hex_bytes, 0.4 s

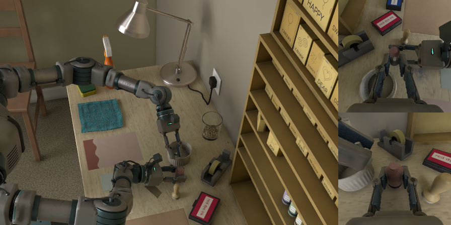R 82 1343 1005, 93 29 23, 24 0 -97, 30. L 63 1275 1044, 27 63 -73, -93 -1 -36, 20. Base. Camera 1374, 2 71 70, 100 -3 0

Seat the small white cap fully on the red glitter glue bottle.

800805800800800800BDE8507E388C75C80686AFFC800800800
